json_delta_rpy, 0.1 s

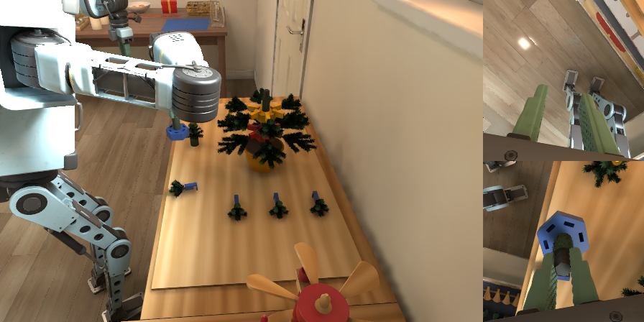R 339 -202 211, 1 1 -100, 100 -6 1, 15. L 377 266 245, 0 0 -100, 3 -100 0, 34. Base. Camera -39 -1032 700, 49 63 -61, 79 -61 0

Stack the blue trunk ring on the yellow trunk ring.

{"right": {"position": {"x": 11.6, "y": -17.6, "z": 24.7}, "grip": 0.00}}
